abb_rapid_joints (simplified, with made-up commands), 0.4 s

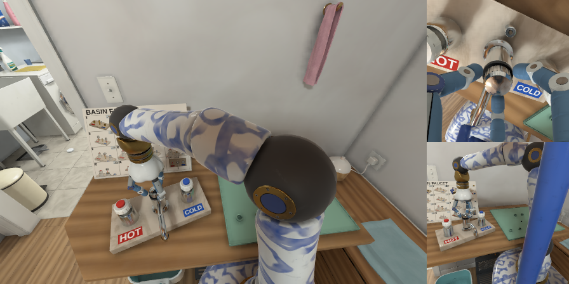R joints -14 9 33 96 -5 76 131, 352 281 132, 0 1 -100, 14 -99 -1, 41, tips 0 -29 147, 25 14 147, -25 14 147. Torso joints 374. Base. Camera 25 139 570, 77 -11 -62, -14 -99 0
MoveAbsJ [-14.3,8.9,33.4,95.9,-4.9,76.4,130.6], v10, fine, tool0;
g_MoveTo 41.1;
Set_thumb [0.0,-28.5,146.7];
Set_index [24.9,14.3,146.7];
Set_middle [-24.7,14.2,146.8];
Set_torso [374.0];
Set_base [0.0,0.0,0.0];

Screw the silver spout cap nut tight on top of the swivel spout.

MoveAbsJ [-7.0,9.7,41.7,96.0,-6.4,76.4,79.7], v100, fine, tool0;
Set_thumb [0.0,-28.7,146.4];
Set_index [25.0,14.4,146.6];
Set_middle [-25.2,14.5,146.6];
Set_base [-0.2,0.1,0.0];
